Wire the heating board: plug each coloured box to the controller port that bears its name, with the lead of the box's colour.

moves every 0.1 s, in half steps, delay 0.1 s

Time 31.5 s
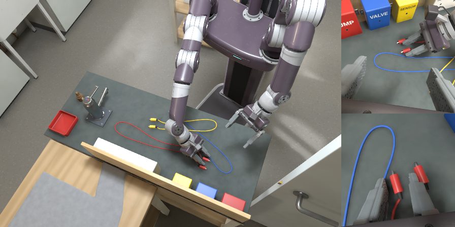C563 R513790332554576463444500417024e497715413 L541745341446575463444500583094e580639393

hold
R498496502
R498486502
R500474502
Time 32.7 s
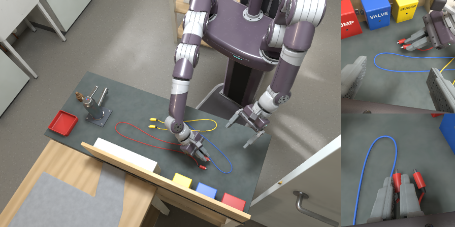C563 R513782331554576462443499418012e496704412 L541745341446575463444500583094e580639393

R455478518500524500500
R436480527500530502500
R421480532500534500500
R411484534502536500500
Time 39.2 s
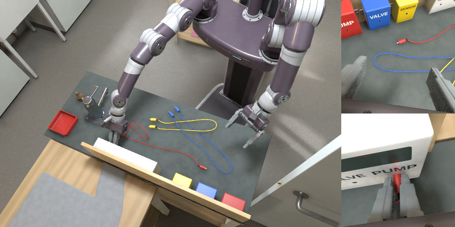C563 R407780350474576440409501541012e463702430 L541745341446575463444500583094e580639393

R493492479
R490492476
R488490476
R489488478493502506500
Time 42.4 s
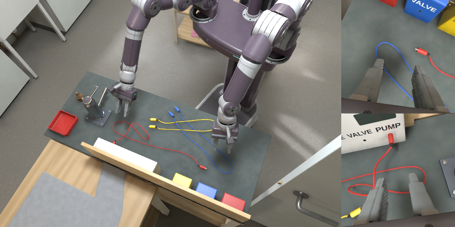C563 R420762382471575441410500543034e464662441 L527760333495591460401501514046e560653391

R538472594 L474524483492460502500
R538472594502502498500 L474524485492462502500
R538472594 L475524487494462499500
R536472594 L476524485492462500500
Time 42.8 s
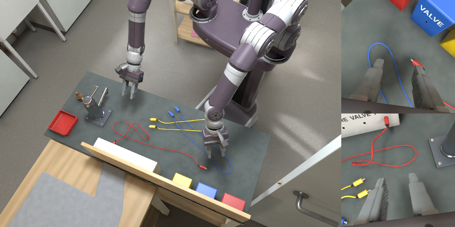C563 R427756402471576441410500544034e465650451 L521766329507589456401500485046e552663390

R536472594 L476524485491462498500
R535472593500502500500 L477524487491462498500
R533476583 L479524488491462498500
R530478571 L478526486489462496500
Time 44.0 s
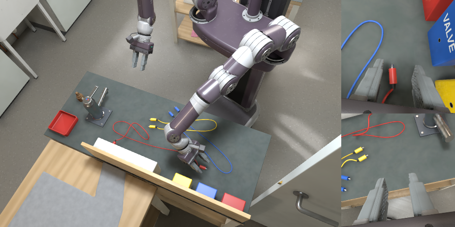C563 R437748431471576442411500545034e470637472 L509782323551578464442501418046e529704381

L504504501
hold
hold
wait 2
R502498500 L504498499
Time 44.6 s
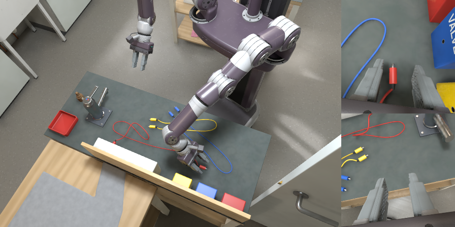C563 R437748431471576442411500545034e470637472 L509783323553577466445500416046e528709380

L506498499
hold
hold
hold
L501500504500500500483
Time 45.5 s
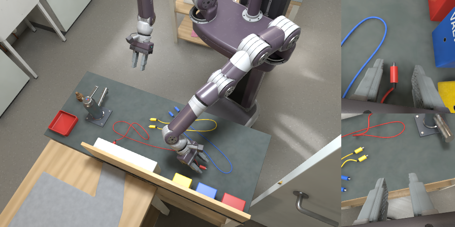C563 R437748431471576442411500545034e470637472 L508784324553577465445500416046e528710381

L501508506
L501510504
L500510502
L502508502
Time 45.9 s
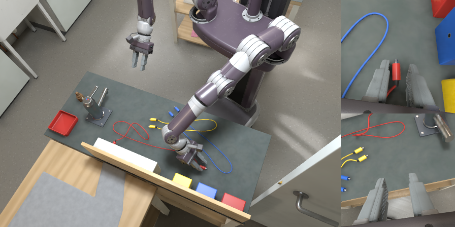C563 R437748431471576442411500545034e470637472 L508786324554577465445500416029e527711382

L502508502
L502510502
L502510502
L502508502e500502498
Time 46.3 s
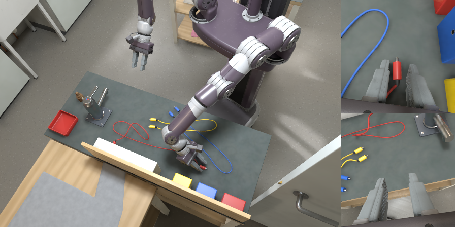C563 R437748431471576442411500545034e470637472 L508788325554577465445500416029e527714382

L504510501e499500496
Re500502500 L504508499e497506497
L502510502
L502508502
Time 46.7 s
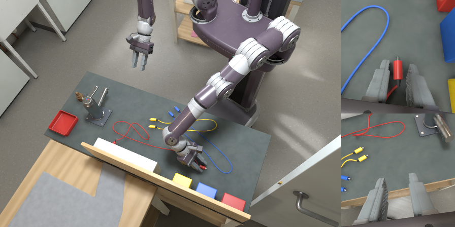C563 R437748431471576442411500545034e471637472 L508790324554577465446500416029e527715381

L502498502
hold
hold
hold
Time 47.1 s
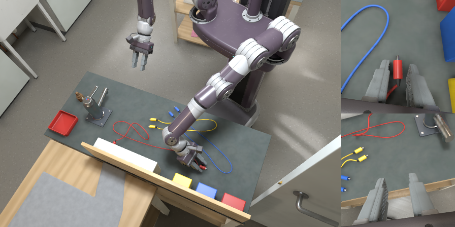C563 R437748431471576442411500545034e470637472 L508791325554577465445500416029e527715381

hold
hold
L502498502500500500471
hold
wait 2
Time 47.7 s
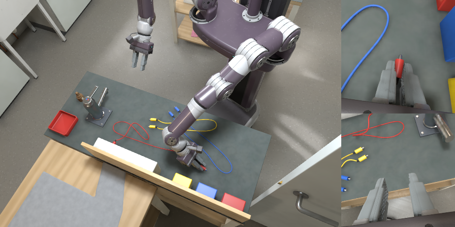C563 R437748431471576442411500545034e470637472 L508791325554577465445500416013e527715381

hold
L504492501
L504480501
L502468502
L502460502
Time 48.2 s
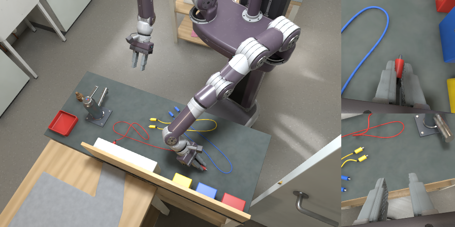C563 R437748431471576442411500545034e470637472 L508789325554577465445500416013e527713381

L504466501
hold
hold
hold
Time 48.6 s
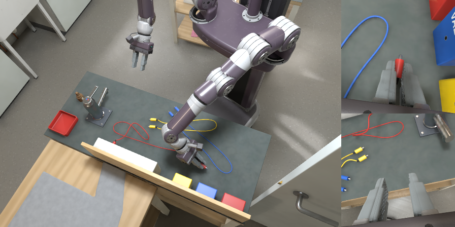C563 R437748431471576442411500545034e470637472 L508783325554577465445500416013e527707381

L502496500500502502500
L504492499500508502500
L508486498503516503500
L515482493503524505500
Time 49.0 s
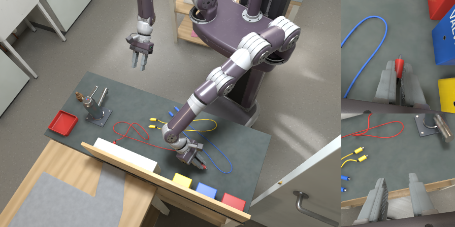C563 R437748431471576442411500545034e470637472 L508783324552577464443500417013e527705381

L524480488503530505500
L534484486505534505500
L538486485507536505500
L539488483507536505500
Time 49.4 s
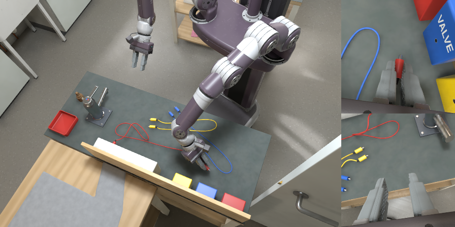C563 R437748431471576442411500545034e470637472 L512779322541580456427499431013e532691382

L541490483505538505500
L543492482505538503500
L543494482505538503500
L541496483504536501500
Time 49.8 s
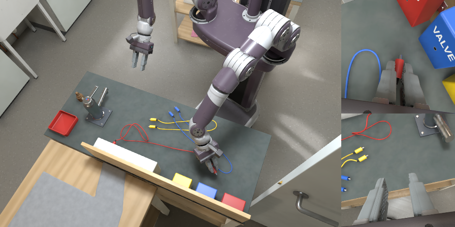C563 R437748431471576442411500545034e470637472 L520778318525583451411500454013e541681381

L541496483504536501500
L543496480504538501500
L543496480504538501500
L542498478502538500500
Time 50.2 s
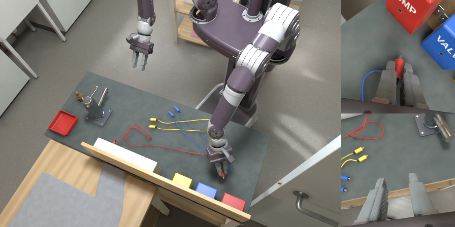C563 R437748431471576442411500545034e470637472 L529777313510585449402500480013e551675379

L540500479500538500500
L538502479498538500500
L537500475496536501500
L533502474492536502500
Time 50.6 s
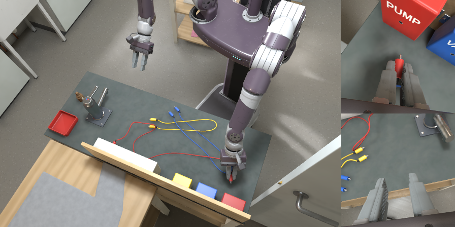C563 R438748431471576442411500545034e470637472 L537778309496586448400500508013e561674376

L527504475488534503500
L519504477484530504500
L512504479485524505500
L505504485489518505500
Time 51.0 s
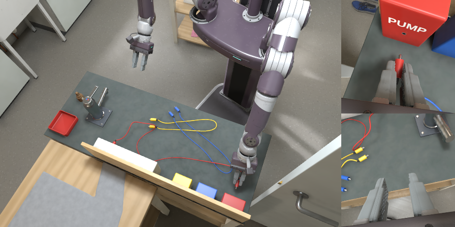C563 R438748431471576442411500545034e470637472 L542779303481581445405500532013e570680379

L500502492493512504500
L499500496494506501500
hold
hold
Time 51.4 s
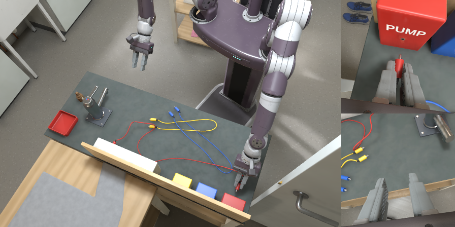C563 R438748431471576442411500545034e470637472 L543780300474577443409500541013e574687382

hold
hold
hold
L496502491
L492504481
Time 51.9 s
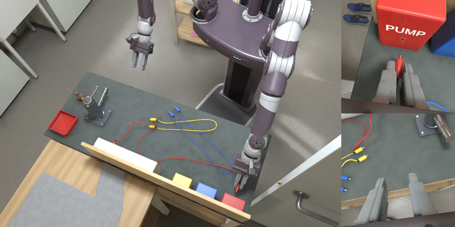C563 R438748431471576442411500545034e470637472 L543780300474577442409500541013e574688382

L489504478
L491502479
L495500485
L495496489
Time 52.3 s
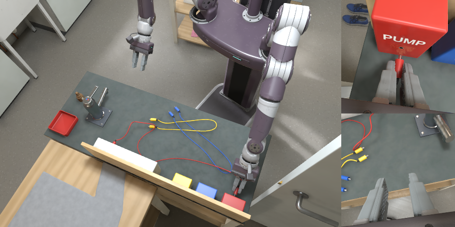C563 R438748431471576442411500545034e470637472 L540781296474577442409500541013e572689377

L496496491500502500500
L496498491
L495498489
L495498489
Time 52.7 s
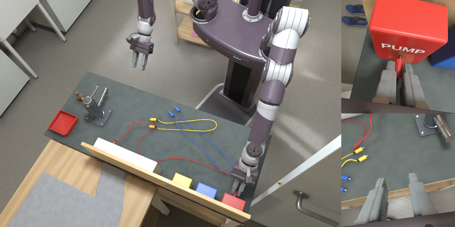C563 R438748431471576442411500545034e470637472 L539781293473577443409500542013e571688375

L495498485
L492498481
L490496476
L489496472
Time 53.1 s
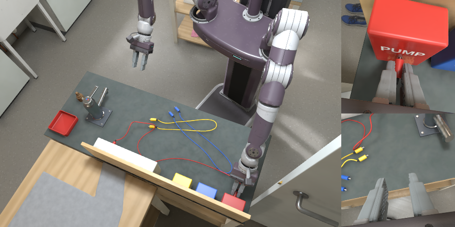C563 R438747432471576442411500545034e470637472 L539781292474578443409500542013e570688372

L490492474
hold
L494490481
L494490483
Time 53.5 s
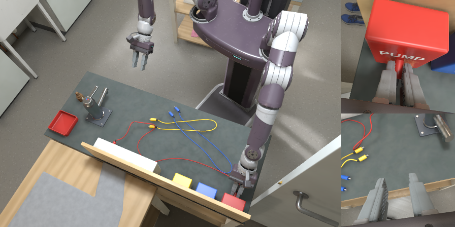C563 R438747432471576442411500545034e470637472 L538781291474579444409500542013e569687370

L498492490
L502494498
L502496502
L503496505
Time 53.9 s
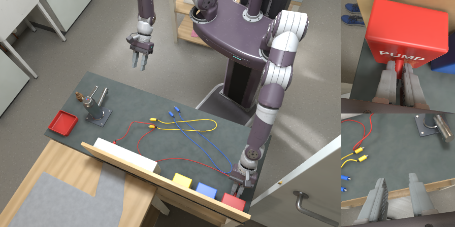C563 R438748431471576442411500545034e470637472 L538781291474578443409500542013e570688371

L503496505
hold
hold
L501496504500500500517
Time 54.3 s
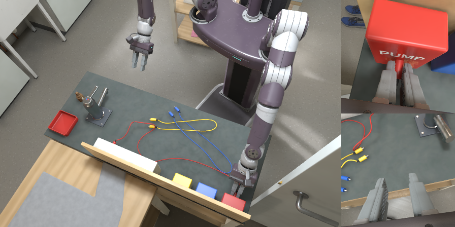C563 R437748431471576442411500545034e470637472 L538781291473577443409500542013e570689373

L500496502500500500521
L504490507
L508484517
L512478526
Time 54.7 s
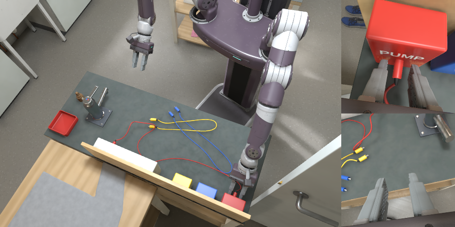C563 R438748431471576442411500545034e470637472 L538780292473577443409500542034e571688373

L513472532
L517466537
L515466540502502500511
L505478532502508500500
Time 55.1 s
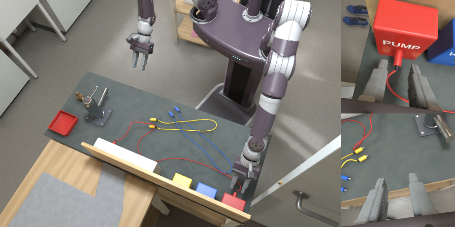C563 R438748431471576442411500545034e470637472 L541775298473577442409500542034e573683380

L491492525502516500500
L476500530500524500500
Re500500500 L467502542500530500500e500494510
L457500553500536500500e496490509
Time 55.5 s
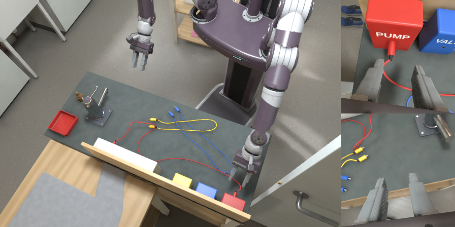C563 R438748431471576442411500545034e470637472 L539772304468578446414500551045e574680383

L454500558500538500500e494488508
Re498500498 L452502562500538502500e490486502
Re502500500 L451502562500538502500e487484499
Re504502501 L449502563502538500500e483484498
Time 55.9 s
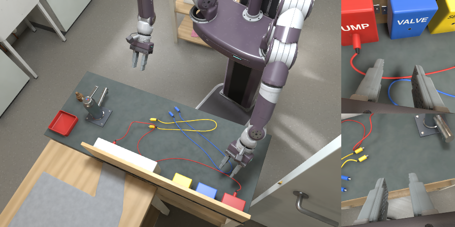C563 R437748431471576442411500545034e470637471 L530773316455578456430500572045e573677385

Re504500501 L449502565502538500500e480484494
L449502567500538500500e478486495
Re498500498 L449504567500538502500e478490495
L449504567502538502500
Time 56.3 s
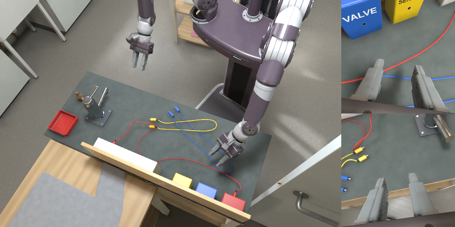C563 R438748431471576442411500545034e470637472 L519774329445578470452500588045e569674385

L450504569502538500500
L452504568500538500500
L452504568500538500500
L452504568502538500500
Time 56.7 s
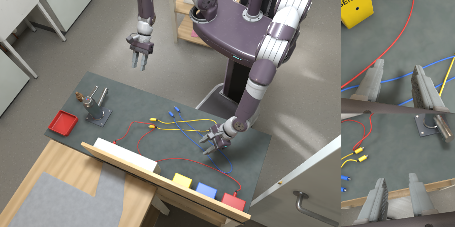C563 R437748431471576442411500545034e470637472 L508775343440578486478500598045e564673386

L453504566502538500500
L453504566500538500500
L454506568500538502500
L454506568500538502500
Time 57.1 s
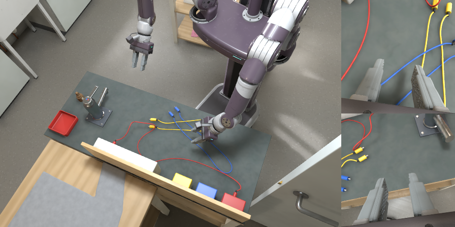C563 R437748431471576442411500545034e470637472 L498776357439579503505500600045e558674386

L456506567502538500500
L457504563500538500500
L457506563500538500500
L459508563500538500500
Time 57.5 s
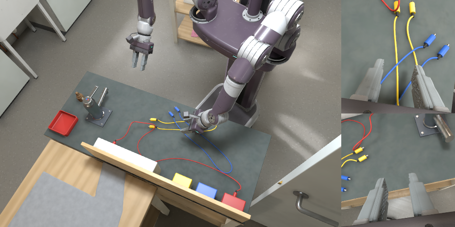C563 R437748431471576442411500545034e470637472 L488778370442579520532500595045e551676388

L461508562500538500500
L462510560500538500500
L463512555500536500500
L471512545500532500500
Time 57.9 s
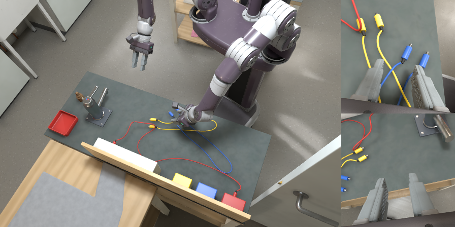C563 R437748431471576442411500545034e470637472 L479780384450579535557500582045e542680389

L479512535502528502500
L489510523502520502500
L497510513500514500500
hold
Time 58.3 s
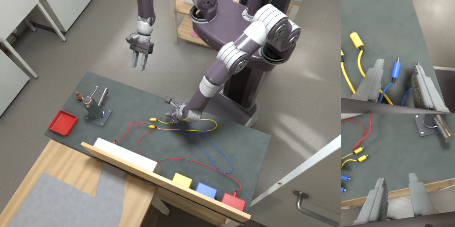C563 R437748431471576442411500545034e470637472 L473783391459579545573499568045e536685390

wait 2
L502498500
hold
L500498500
hold
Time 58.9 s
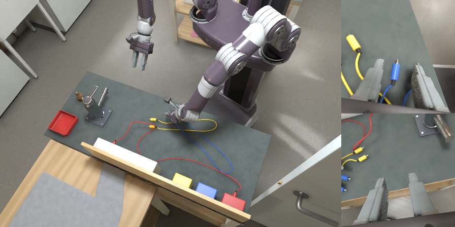C563 R437748431471576442411500545034e470637472 L473784392460579546575499566045e535686390

hold
hold
L503508497500504502481
L503520497500506502500
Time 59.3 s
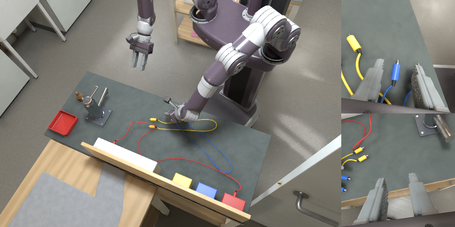C563 R437748431471576442411500545034e470637472 L473784392460579546575499566040e535686390

L503526497500504502500
L502524500
L502518500
L502514502
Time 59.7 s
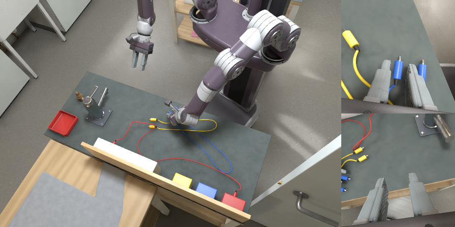C563 R437748431471576442411500545034e470637472 L473789391461579547577500564026e534691389

L502506500
L502502500
L502500500500500500474
hold
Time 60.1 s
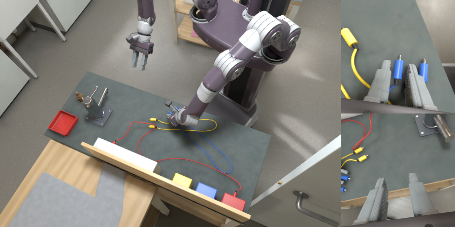C563 R437748431471576442411500545034e470637472 L473791391460579547577500564026e534693389

hold
hold
hold
L502488502
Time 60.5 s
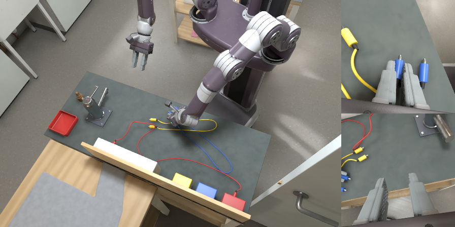C563 R437748431471576442411500545034e470637472 L473791391461579547577500564013e534693389

L502474502
L502460502
L504458501
L502472500
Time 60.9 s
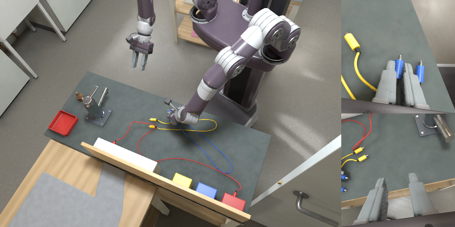C563 R437748431471576442411500545034e470637472 L473785391460579547577500564013e534689389

L502490500
hold
hold
L505492497498492500500
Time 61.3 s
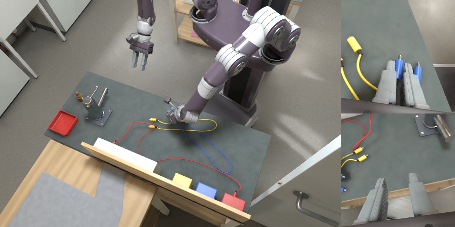C563 R437748431471576442411500545034e470637472 L473783391461579547577500564013e535686389

L508488490496484499500
L514484478495476495500
L519484467495470495500
L525486457495464495500e529476502
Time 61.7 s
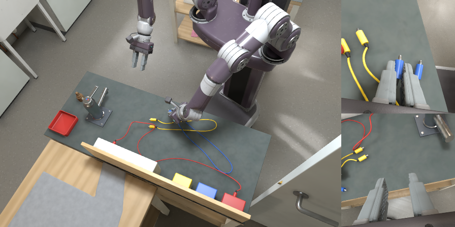C563 R437748431471576442411500545034e470637472 L475781388456581540568500574013e537682390

L529490455496462493500
L532492452496464493500
L534492449496464493500
L533494447496462493500
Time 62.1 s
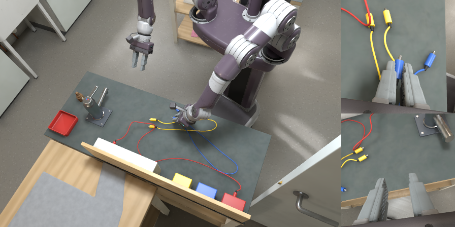C563 R437748431471576442411500545034e471637472 L480779378451584525546500589013e543677390

L533494447497462495500
L535494445497462495500
L537494445499462494500
L537496445499462496500
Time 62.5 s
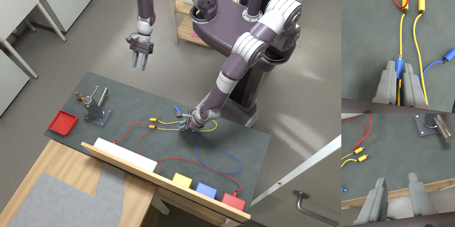C563 R437748431471576442411500545034e470637472 L487778366450586510519500598013e547673389

L535496445499462496500
L535498445500462498500
L534496443500462498500
L536498443500460500500
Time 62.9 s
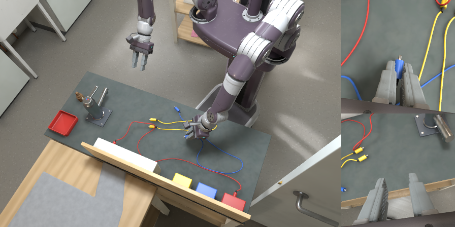C563 R437748431471576442411500545034e470637472 L495778354451587496491500600013e551671387

L536498443498460500500
L535498445498462500500
L535498445498462502500
L534498443497462505500
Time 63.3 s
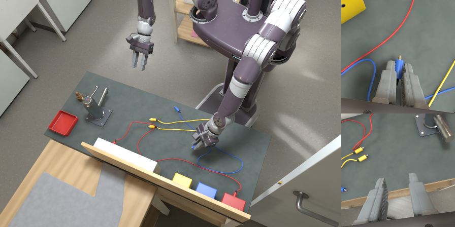C563 R438748431471576442411500545034e470637472 L502777342454587482464500593013e554671385

L534498443497462505500
L532498443495462503500
L533500445495462503500
L531500446495462505500
